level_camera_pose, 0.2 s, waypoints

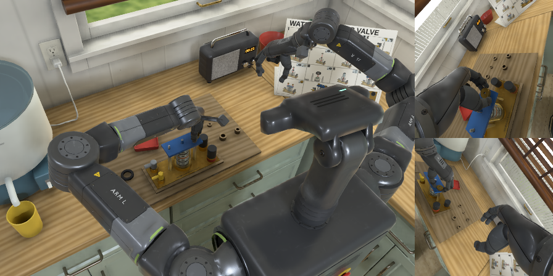R 228 692 865, 1 100 1, -88 0 48, 52, tips 15 13 124, 24 80 125, 6 81 125, -10 40 66, -22 39 60. L 2 842 746, 0 100 0, -17 0 -98, 22, tips 16 -28 125, 24 -64 126, 6 -66 126, -10 -41 66, -21 -39 60. Base. Camera 994, 3 75 66, 100 -5 0
R557673466501600501412500548052t500500500i500500500m500500500r500500500l500500500 L500711437500600500483500402022t500500500i500500500m500500500r500500500l500500500 B500500500

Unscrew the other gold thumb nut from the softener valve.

Ri500499500 L500711437501600500478500403006t501483494i499507497m500507496r500500497l500500498
